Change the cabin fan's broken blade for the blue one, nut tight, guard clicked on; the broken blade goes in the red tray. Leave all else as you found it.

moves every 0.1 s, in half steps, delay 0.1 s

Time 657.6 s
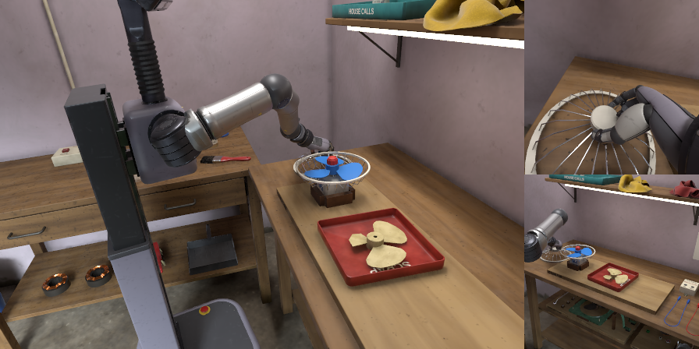C526 R548628559514583554597500475031t512509605i512569605m505536562r492534556e506547482

Rt500504500
Rt501507499i501491499r500500499
Rt502526494i503472494m500500498r500500498
Rt504542484i505458483m500500497r500500497
Rt505546480i506455479
Rt506548478i506454477m500500497r500500498
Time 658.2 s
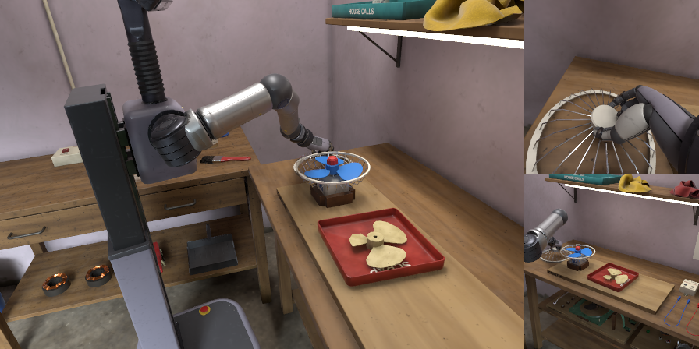C526 R548628559514583554597500475026t512513604i514566605m505536560r492534554e506547482

Rm500500497r500500498
Rt506546478i506453476r500500498
Ri507451476m500500497r500500498
hold
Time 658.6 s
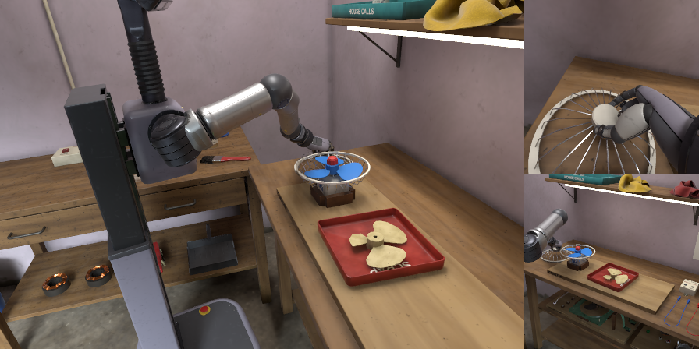C526 R548628559514583554597500475024t512516604i513569605m505536557r492534552e506547482

Rt506543479m500500498r500500498
R498496499
Ri508449475m500501498r500500498
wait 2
R498476499i508449476r500501499
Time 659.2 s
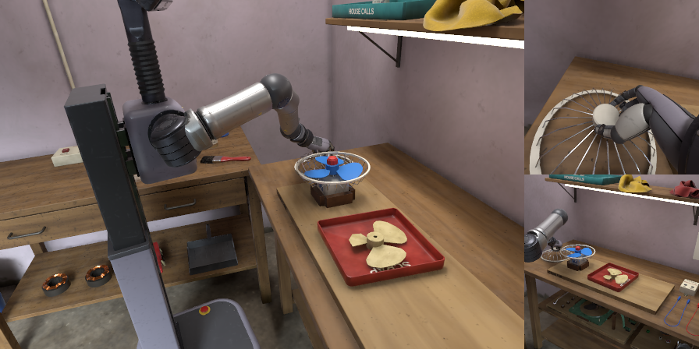C526 R548628559514583554597500475024t512517604i512569604m505537553r492534549e506547482

R498452499
R498420499500504500500
R496396499500508500500
R496380501500512500500r500501499
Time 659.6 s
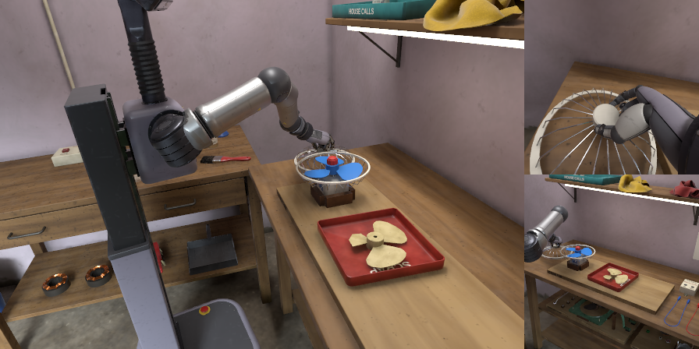C526 R548619559515583554597500474024t512517604i512570604m505537553r492535548e505542481

R494372502500516500500
R495370497500520500500
R495370491500522500500
R494380471500524500500
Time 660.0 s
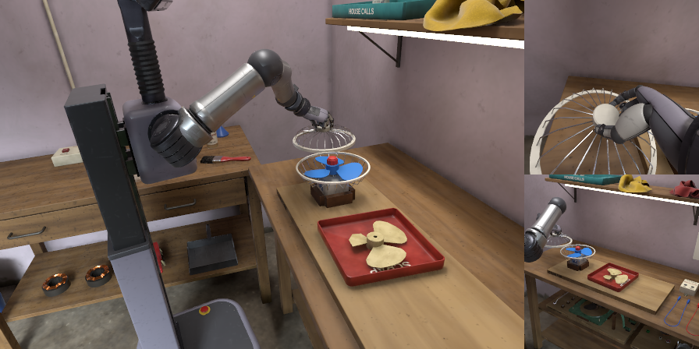C526 R548597558520583552593500464024t512517604i512570604m505537553r492536547e501531478

R492394444500526500500
R490426413500526500500
R490454391500526500500
R490480378498524501500
